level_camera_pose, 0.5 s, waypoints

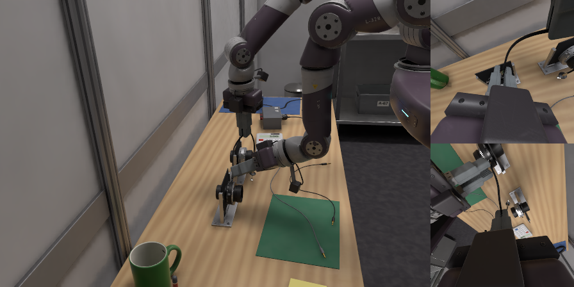R 60 426 962, 5 99 9, -83 -1 55, 3. L 35 504 880, -82 48 30, 51 39 77, 12. Base. Camera 632, -2 43 90, 100 5 0
R515607490505599509417499555003 L509626470418548530551539577012 B500500500

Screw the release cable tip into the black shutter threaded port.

R515607491505599509417499555000 L508628474413512453459533585012
